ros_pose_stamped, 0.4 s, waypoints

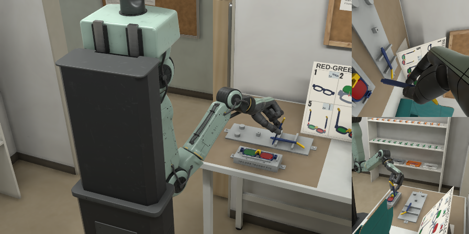R 522 -292 144, 2 -70 -72, 100 -5 7, 0, tips 19 43 148, 22 67 150, 8 54 76, -14 51 68. Base. Camera -936 -525 1078, 78 35 -52, 38 -92 -4
pose: {position: {x: 0.5223, y: -0.2925, z: 0.1436}, orientation: {x: 0.679, y: 0.630, z: -0.249, w: 0.282}}
gripper: {position: 0.0000}
thumb: {thumb_x: 0.0189, thumb_y: 0.0429, thumb_z: 0.1484}
index: {index_x: 0.0218, index_y: 0.0673, index_z: 0.1499}
middle: {middle_x: 0.0083, middle_y: 0.0538, middle_z: 0.0763}
ring: {ring_x: -0.0138, ring_y: 0.0512, ring_z: 0.0679}
base: {forward: 0.0000, left: 0.0000, turn_left: 0.000}

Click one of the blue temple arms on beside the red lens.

pose: {position: {x: 0.4924, y: -0.2917, z: 0.1357}, orientation: {x: 0.641, y: 0.590, z: -0.330, w: 0.363}}
thumb: {thumb_x: 0.0198, thumb_y: 0.0495, thumb_z: 0.1465}
index: {index_x: 0.0228, index_y: 0.0602, index_z: 0.1476}
middle: {middle_x: 0.0082, middle_y: 0.0533, middle_z: 0.0769}
ring: {ring_x: -0.0136, ring_y: 0.0512, ring_z: 0.0682}
